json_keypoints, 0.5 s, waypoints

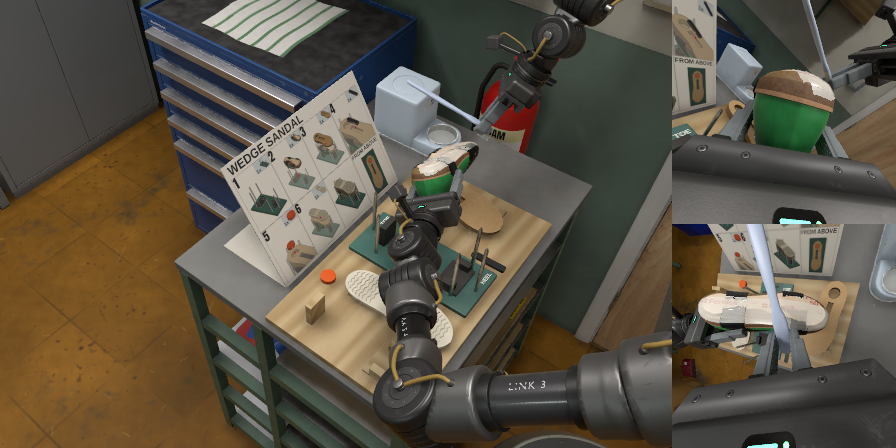R 522 -246 316, 38 31 -87, 28 -94 -21, 17. L 553 -125 242, 24 -97 -6, -85 -24 47, 73. Base. Camera 251 726 1096, 36 -56 -74, -85 -53 0
{"right": {"points": [476.0, -283.4, 420.1, 516.6, -228.9, 319.5, 527.0, -263.4, 311.7]}, "left": {"points": [524.1, -9.1, 250.0, 513.6, -136.7, 264.5, 592.7, -114.0, 220.4]}, "base": [0.0, 0.0, 0.000]}

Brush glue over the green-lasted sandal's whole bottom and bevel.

{"right": {"points": [475.9, -282.0, 420.9, 518.8, -235.4, 318.4, 524.5, -254.2, 314.2]}, "left": {"points": [523.9, -8.2, 250.1, 516.9, -134.6, 263.8, 589.0, -114.3, 223.6]}}
